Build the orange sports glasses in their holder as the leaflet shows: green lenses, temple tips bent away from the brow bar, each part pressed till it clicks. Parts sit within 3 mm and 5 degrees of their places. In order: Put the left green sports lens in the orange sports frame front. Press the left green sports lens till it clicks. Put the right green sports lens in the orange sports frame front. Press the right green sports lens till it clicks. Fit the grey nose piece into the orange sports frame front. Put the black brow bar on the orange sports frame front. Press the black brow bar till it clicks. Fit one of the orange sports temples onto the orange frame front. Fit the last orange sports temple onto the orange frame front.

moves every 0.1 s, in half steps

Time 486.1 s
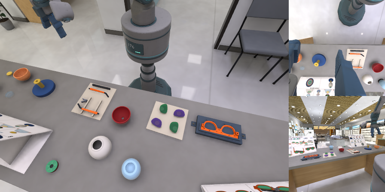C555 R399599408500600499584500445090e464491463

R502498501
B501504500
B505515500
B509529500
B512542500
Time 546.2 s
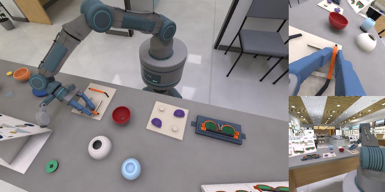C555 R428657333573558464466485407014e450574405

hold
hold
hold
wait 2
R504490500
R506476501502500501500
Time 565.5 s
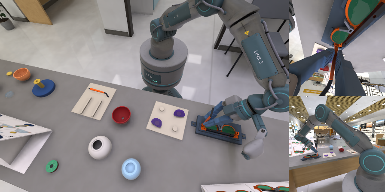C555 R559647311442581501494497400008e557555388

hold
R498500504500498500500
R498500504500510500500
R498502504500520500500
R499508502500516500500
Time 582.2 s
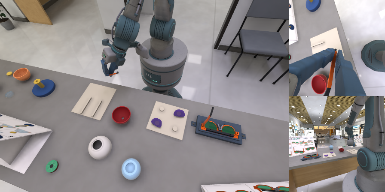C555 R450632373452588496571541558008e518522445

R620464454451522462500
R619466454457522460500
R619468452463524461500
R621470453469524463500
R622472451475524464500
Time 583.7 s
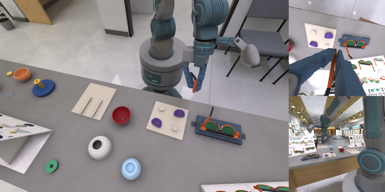C555 R549615333501593462589482458008e526522446

R609504445505548489500
R607510446506552496500
R602514446508556502500
R595520447507556508500
R585526449506556511500
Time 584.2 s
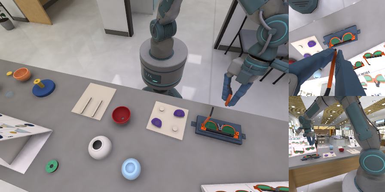C555 R577620318483595474556488418008e542530418

R575530453505558518500
R568536454503558521500
R558546456502556525500
R547554460501554527500
R532566464500550524500
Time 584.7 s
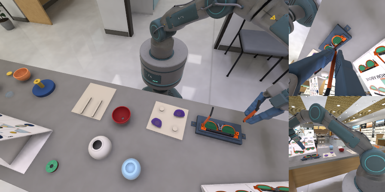C555 R593632306455589494508498400008e567558390

R517576468497544521500
R502568477498530514500
R495554487498514508500
R494528495
R496508500
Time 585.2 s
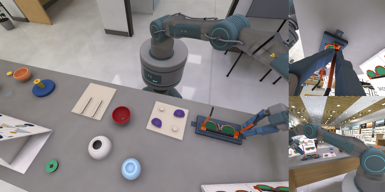C555 R595646301446584503489496401008e576583377

R497498503500500500500
hold
hold
hold
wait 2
R497496505
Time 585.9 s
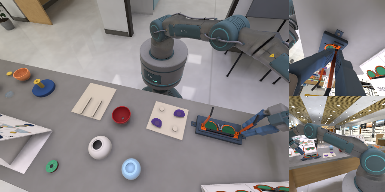C555 R594646301446584503489497401008e576583377

hold
hold
hold
R497500505500504500500
R497504505497506501500
R498504504
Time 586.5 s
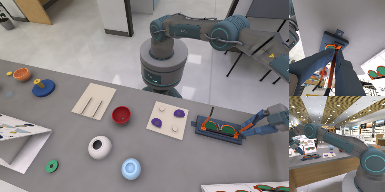C555 R594647301446584504486496401008e576583377

R498504504
R498504504
R498504504
R498504504
R498506504
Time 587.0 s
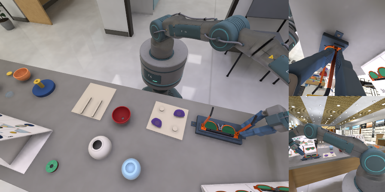C555 R594649301446584504486495401008e576584377

R498506504
R500506504
hold
hold
R498500504
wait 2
R498506504
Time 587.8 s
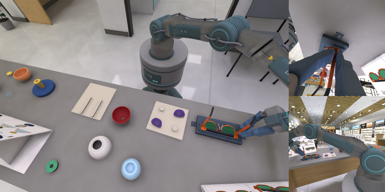C555 R594650301446584504486495401008e576584377

R498514504
R498520504
R498524504
hold
hold
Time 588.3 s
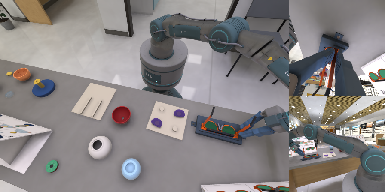C555 R594651301445583503486495401008e576586376

R498516504
R498508504
R498504504
R498500504
hold
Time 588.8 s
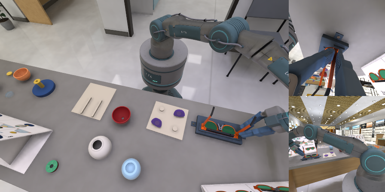C555 R594651301446584504486496401008e576585376

hold
R498500504500500500513
R498498504
hold
hold
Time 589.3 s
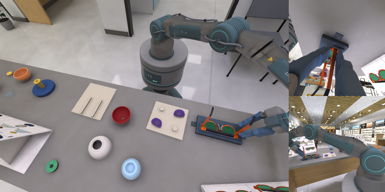C555 R594651301446584504486496401021e576585377

R498496504
R498496499
hold
hold
hold
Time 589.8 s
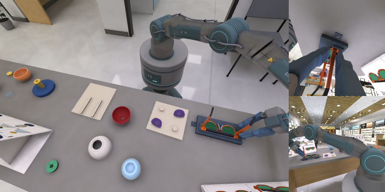C555 R594651300446584504486496401021e576585376

R507484503498492499500
R516470503498480499500
R525458507500468500500
R531452514500460500500
R534444527500454500500
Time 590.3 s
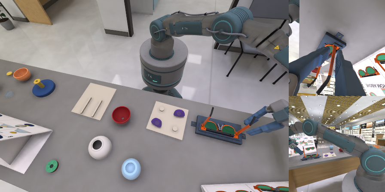C555 R598645301446584494504496400021e577576382

R530440540498454495529
R516450547490478473500
R502464547485508451500
R494470546483524441500
R497470545484526440500
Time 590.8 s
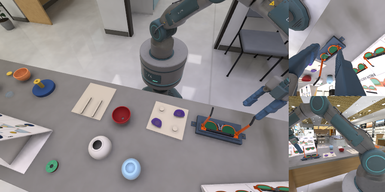C555 R602632312473593476516480403050e564547401

R499470541485522447500
R497474536488518455500
R499482526492514465500
R499486517495508478500
R500492509498504490500
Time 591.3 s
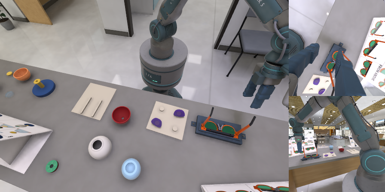C555 R602626320504595468491468406050e550533415

hold
hold
R498498504
hold
hold
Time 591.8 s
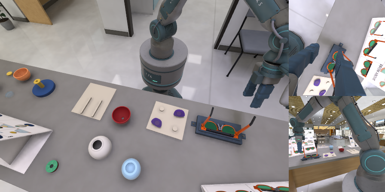C555 R602626320505595468490469406050e549533416

hold
hold
hold
hold
hold
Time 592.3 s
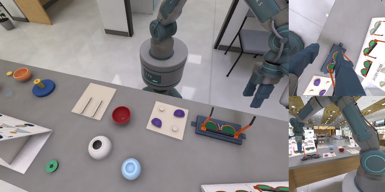C555 R602626320505595468490469406050e549533416

hold
hold
hold
hold
hold
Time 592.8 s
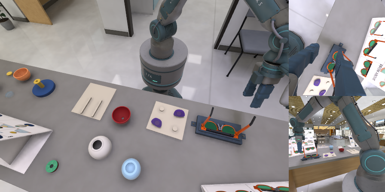C555 R602626320505595468490469406050e549533416

done
